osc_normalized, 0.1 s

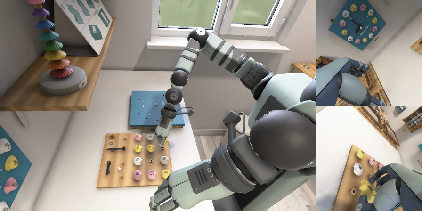R 467 -123 61, 1 0 -100, 57 82 0, 18, tips 13 18 91, 14 59 92, 5 37 55, -8 35 49. L 527 194 334, 0 0 -100, -100 0 0, 81, tips 13 10 103, 18 -89 104, 3 -89 105, -11 -90 102. Base. Camera 615 303 672, -19 -72 -67, -98 19 7

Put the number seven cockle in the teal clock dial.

[-0.053, -0.101, 0.037, 0.000, -0.001, -0.011, 0.93, 0.000, 0.000, 0.000, 0.000, 0.000, 0.000, 0.000, 0.000, 0.000, 0.000, 0.000, 0.000, -0.001, 0.002, 0.000, 0.000, 0.000, 0.000, -1.00, 0.000, 0.000, 0.000, 0.000, 0.000, 0.000, 0.000, 0.000, 0.000, 0.000, 0.000, 0.000, 0.000, 0.000, 0.000]
